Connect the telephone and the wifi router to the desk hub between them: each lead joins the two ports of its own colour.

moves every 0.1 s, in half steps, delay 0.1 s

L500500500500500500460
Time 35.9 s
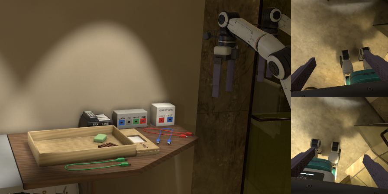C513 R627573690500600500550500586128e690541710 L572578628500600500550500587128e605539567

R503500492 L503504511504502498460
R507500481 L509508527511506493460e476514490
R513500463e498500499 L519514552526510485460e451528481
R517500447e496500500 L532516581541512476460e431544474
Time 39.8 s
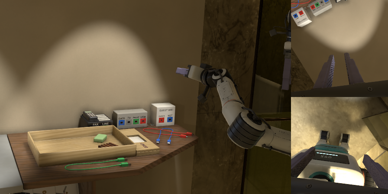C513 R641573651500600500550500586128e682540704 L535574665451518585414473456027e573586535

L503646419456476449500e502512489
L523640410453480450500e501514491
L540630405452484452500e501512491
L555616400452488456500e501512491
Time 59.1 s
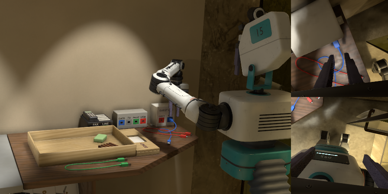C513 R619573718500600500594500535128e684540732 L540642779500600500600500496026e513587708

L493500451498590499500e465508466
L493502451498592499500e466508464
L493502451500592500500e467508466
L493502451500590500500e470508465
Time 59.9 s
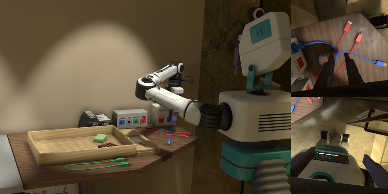C513 R618573718500600500594500535128e684540732 L537643756500600500513500401026e499592692

L493500451499590502500e478508463
L493500451498590499500e480510464
L493502451498590499500e481510462
L493502451500592500500
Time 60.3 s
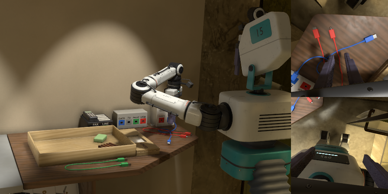C513 R618573718500600500594500535128e684540732 L535643745500600500446500416026e494594683

L493502451498592499500
L494502449497590501500
L494506449500588500500
L493516446500574500500e486512451
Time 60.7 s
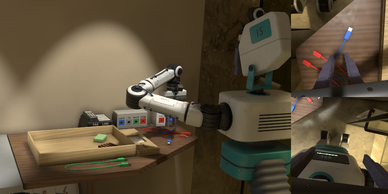C513 R618573718500600500594500535128e684540732 L534643734499600501404500471026e490598674

L493522446498556499500
L496522457498536499500
L498518473498520499500
L498512487
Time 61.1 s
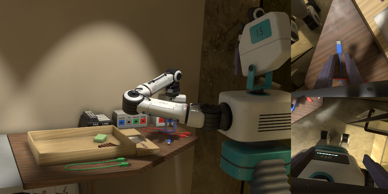C513 R618573718500600500594500535128e684540732 L532648724500600501400500509026e488600665

L498504496499502502500
L500500500
L502498501500500500500
L500500500
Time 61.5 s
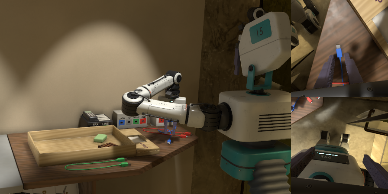C513 R618573718500600500594500535128e684540732 L532649723499600500401499511026e488601665

hold
L500508500
L500524500
L498534499
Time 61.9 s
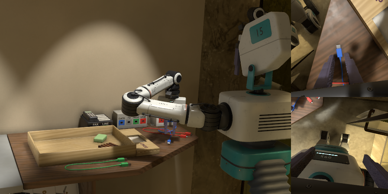C513 R618573718500600500594500535128e684540732 L532650723500600500401500511026e488601665

L498536499
L500534500
L500530500
L500520500501500498473
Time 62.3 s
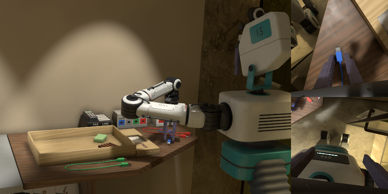C513 R618573718500600500594500535128e684540732 L532658723500600500401500511026e488604663

hold
L500500500500500500500
hold
hold
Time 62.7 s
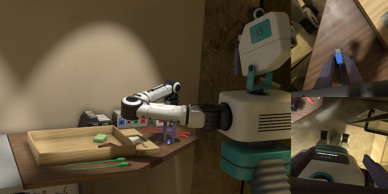C513 R618573718500600500594500535128e684540732 L532660723500600500401500511016e488605663

hold
hold
hold
L496484502500496500500
L492466505500488500500
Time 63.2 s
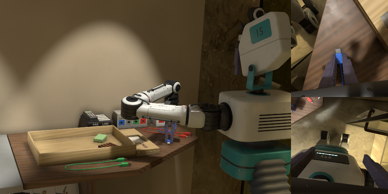C513 R618573718500600500594500535128e684540732 L532658723500600500400500510014e488604663

L484452511500472500500
L475446517500454500500
L466460521500438500500e503482507
L459480524500426500500e502486501
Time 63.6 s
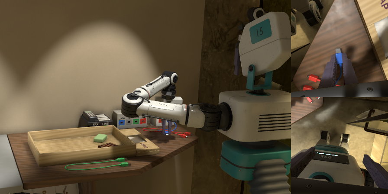C513 R618573718500600500594500535128e684540732 L526648726500600500403501476014e488601664

L457492527500420500500e501494503
L457496527499420502500e500498504
L458498526499420502500e501494506
L456496525502420501500
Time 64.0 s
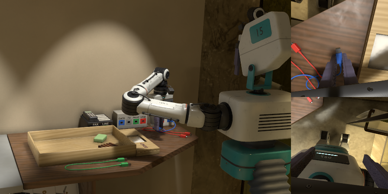C513 R618573718500600500594500535128e684540732 L517647732500600500435500424014e488599666

L455496526502418501500
L457496527500418500500
L458496526499420502500
L458496526499420502500
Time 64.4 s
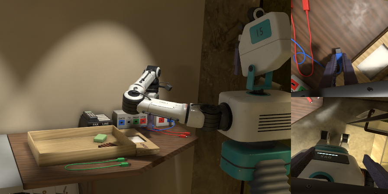C513 R618573718500600500594500535128e684540732 L507646738500600500492500400015e489599668

L458498526502420501500
L457498527502420501500e504488512
L457496527499420502500
L458494526499420502500
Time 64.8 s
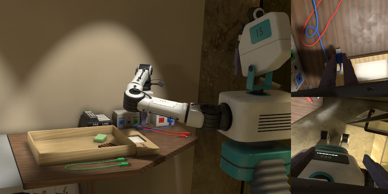C513 R618573718500600500594500535128e684540732 L498645744500600500552500415015e490597672

L458496526502418501500
L456496525502418501500
L456496525500420500500
L457498527499420502500
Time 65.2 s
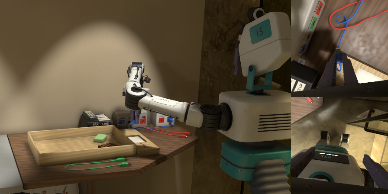C513 R618573718500600500594500535128e684540732 L488644750501600500592499462015e492597678

L457498527501420503500e512486531
L460502527501422503500
L466518524502428501500
L475538522502440501500
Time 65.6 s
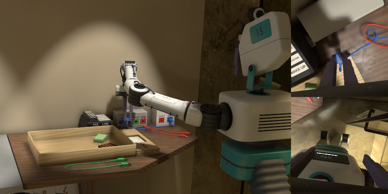C513 R619573718500600500594500535128e684540732 L479646756500600500598500521015e494596684

L483538516500460500500
L494530510500480500500
L498518503500492500500
hold
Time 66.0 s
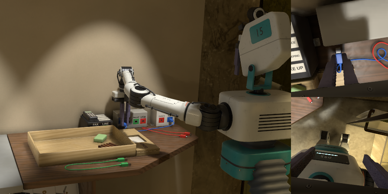C513 R618573718500600500594500535128e684540732 L477652758500600499592500540015e495598687

hold
hold
L497500508502500501500
L496500518
L495500520
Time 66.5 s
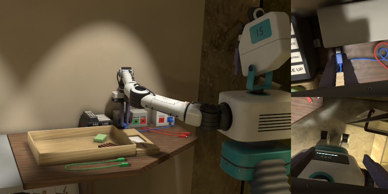C513 R618573718500600500594500535128e684540732 L476652760500600500592500540015e496598689

L494500517501502503500
L492500516
L492500516502500501500
L494500517504500500500
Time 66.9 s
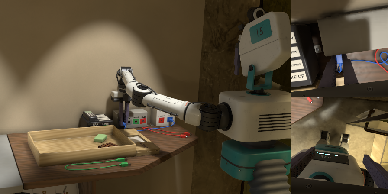C513 R619573718500600500594500535128e684540732 L475652763499600500592500540015e498598693

L493500519
L492500521505500503500
L490500524
L491500518
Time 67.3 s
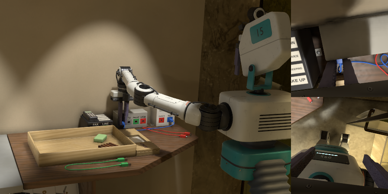C513 R619573718500600500594500535128e684540732 L474652765499600500592501540014e500598695

hold
L495500511505500503500
L498500503503500502500
L501500498500500500500
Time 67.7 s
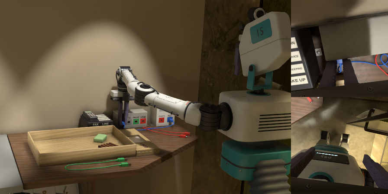C513 R619573718500600500594500535128e684540732 L474652765499600500592501540014e500598695

L502500497
hold
hold
L502500497498500499512
hold
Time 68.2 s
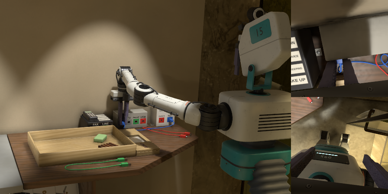C513 R618573718500600500594500535128e684540732 L474652765499600500592501540014e499598695

hold
hold
hold
hold
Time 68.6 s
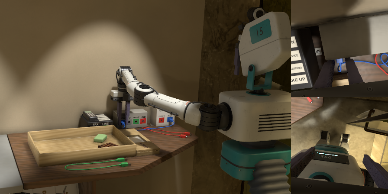C513 R618573718500600500594500535128e684540732 L475652765500600500592501540026e499598695

L500500500
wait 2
L501484498500506500500
L502468497500512500500
L510450495500520500500
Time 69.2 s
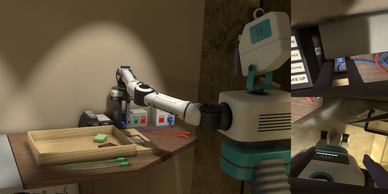C513 R618573718500600500594500535128e684540732 L475650764500600500593500537026e500597695

L523442493500532500500e502466489
L552458492500554500500e492478479
L581482491500572500500e485498472
L599498493500580500500e486506477
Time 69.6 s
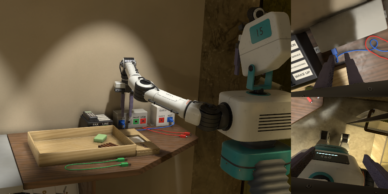C513 R619573718500600500594500535128e684540732 L484640763499600500600501504026e498593691

L607504491498584499500e492504483
L610506490499586497500
L609506492499586497500
L609508492499586497500
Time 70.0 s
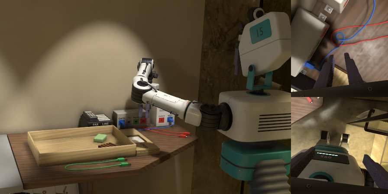C513 R618573718500600500594500535128e684540732 L507641761499600501582501443026e497594689

L609508492498586499500
L609506492498584499500e515498526
L609506492499584497500e519494530
L603506493499580497500
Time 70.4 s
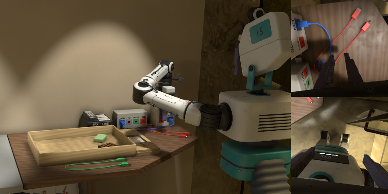C513 R618573718500600500594500535128e684540732 L531642759499600500529500404026e500594694

L596510494499574497500
L581520494501558498500
L563526494500542500500
L544524497498528499500
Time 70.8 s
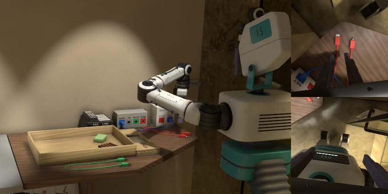C513 R619573718500600500594500535128e684540732 L551646757500600500478500402026e505596701

L527518498499516497500
L513510498501506498500
hold
hold
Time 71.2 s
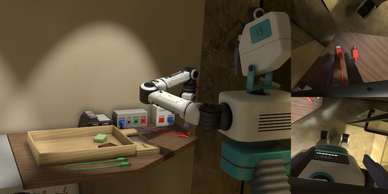C513 R618573718500600500594500535128e684540732 L556649757500600500468500405026e506597703

hold
L500516500
L500532500
L500536500
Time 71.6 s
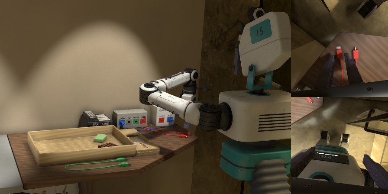C513 R618573718500600500594500535128e684540732 L556652757501600500468500405026e505599703

L498534499499500502500
L500530500e498506499
L500524500500500500473
L500514500
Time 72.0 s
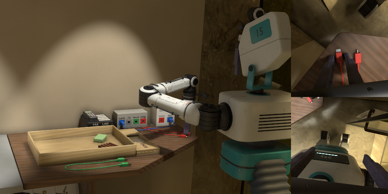C513 R619573718500600500594500535128e684540732 L556659757500600500468500405026e505601703

hold
L500500500
hold
hold
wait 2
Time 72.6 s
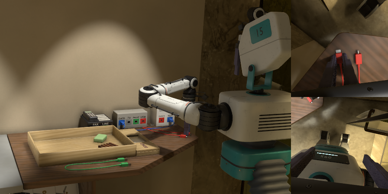C513 R618573718500600500594500535128e684540732 L556660757500600500468500405014e505601703

L496484502500496500500
L491468504500488500500
L481452505500474500500
L468444506500460500500
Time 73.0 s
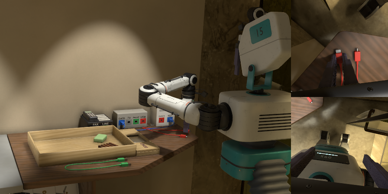C513 R618573718500600500594500535128e684540732 L554653757500600500478500402014e504599702

L454458509500442500500
L442480511500428500500
L437494510500422500500e484492476
L437496510499420502500e488492481
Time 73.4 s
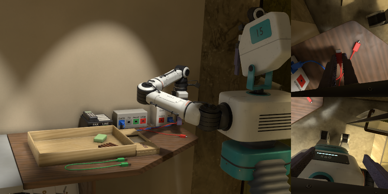C513 R618573718500600500594500535128e684540732 L542647760501600500530500405014e502596698

L436496512499422502500e491496485
L436498512499422502500e490496482
L437498510502422501500e491496485
L439496511502422501500e493496489
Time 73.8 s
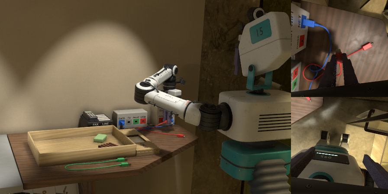C513 R618573718500600500594500535128e684540732 L528646762500600500579500439015e500595694

L436496512500422500500e495498492
L436496512500422500500e497498493
L439498511501422503500e499496497
L441502515501424503500e502498501
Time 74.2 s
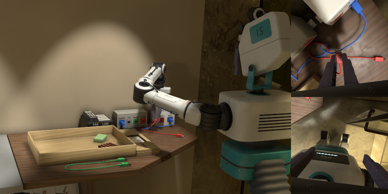C513 R618573718500600500594500535128e684540732 L514646765500600500600500496015e499594693

L450516520500434500500e505502510
L463528526500446500500
L477530526501464503500
L488524519502480501500
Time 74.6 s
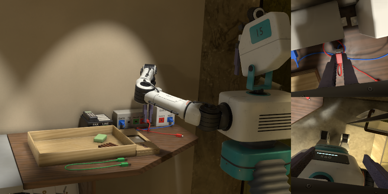C513 R618573718500600500594500535128e684540732 L505651770500600500593500537015e501596696

L496512510
L498504503
L500500500
hold
L499500502
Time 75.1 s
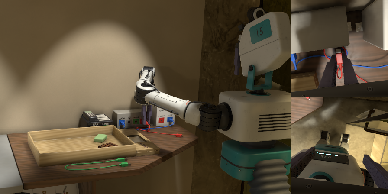C513 R618573718500600500594500535128e684540732 L504652771500600500592500540015e501597697

L496500510
L496500518
L493500522
L493500519
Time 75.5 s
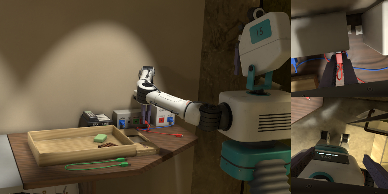C513 R618573718500600500594500535128e684540732 L503652774500600500592500540015e503597700

L491500518503500502500
L490500520505500503500
L491500522505500503500
L489502526507500504500
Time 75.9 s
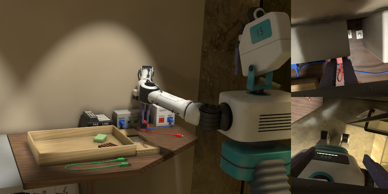C513 R619573718500600500594500535128e684540732 L502652777500600500592500540015e506597703

hold
hold
L495500511504500500500
L498500503503500499500
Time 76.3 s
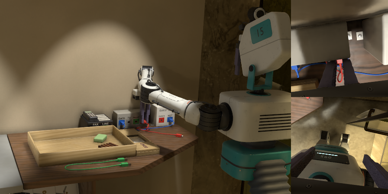C513 R619573718500600500594500535128e684540732 L502652777500600500592500540014e506597703

L501500498500500500500
L502500497
L502500497498500499500
hold
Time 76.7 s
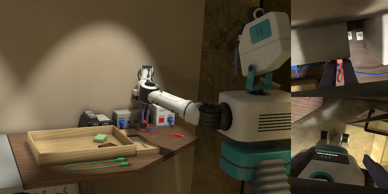C513 R618573718500600500594500535128e684540732 L502652777500600500592500540014e505597703

hold
L502500497500500500512
hold
hold
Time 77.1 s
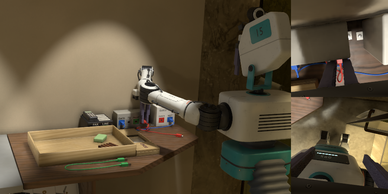C513 R618573718500600500594500535128e684540732 L502652777500600500592500540014e505597703

hold
hold
hold
L500500500
hold
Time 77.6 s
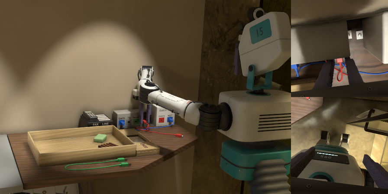C513 R618573718500600500594500535128e684540732 L502652776500600500592500540026e505597703

hold
L501486498500504500500
L502468497500512500500
L507450493500522500500
L513444487500534500500
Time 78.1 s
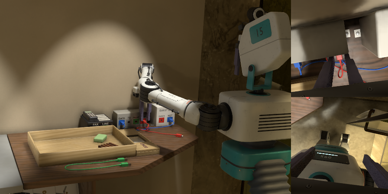C513 R618573718500600500594500535128e684540732 L503646776500600500595500531026e506594702

L527458479500558500500e492480486
L541480471500576500500e484488476
L548496468500584500500e481500474
L551504468498586499500e485502479
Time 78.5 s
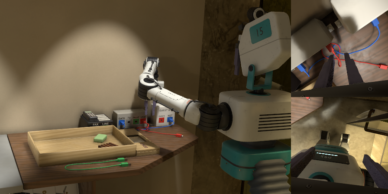C513 R618573718500600500594500535128e684540732 L511640770500600500598501478026e503592697

L551508468498586499500
L551506468500586500500
L551506468500586500500
L551506468498586499500
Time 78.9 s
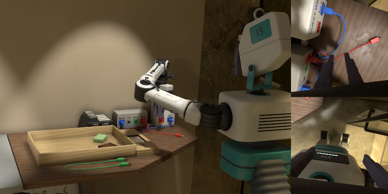C513 R618573718500600500594500535128e684540732 L523641763499600501563501422026e500593694

L551504468498586499500
L551506468498586499500e495502492
L551508468498584499500e498500496
L552510469498580499500e496504495
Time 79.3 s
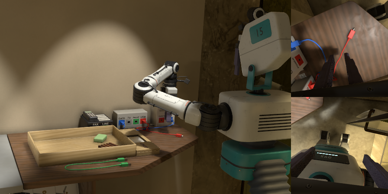C513 R618573718500600500594500535128e684540732 L534643755499600500501500400026e498594692

L551520468499566497500
L544526471501548498500
L533524478500530500500
L523518486498516499500
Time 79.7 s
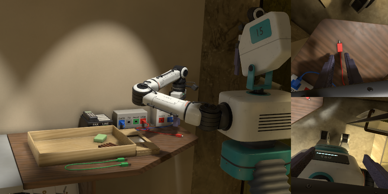C513 R618573718500600500594500535128e684540732 L543648749500600501462501407026e498597692

L511510493498506499500
hold
L500500500500500500500
hold
L500502500
L500516500502500501500
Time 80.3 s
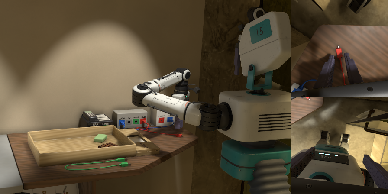C513 R618573718500600500594500535128e684540732 L545649748500600500460500409026e498597692

L499530502501500503500
L499534502501500503500
L500534500501500503500
L500530500
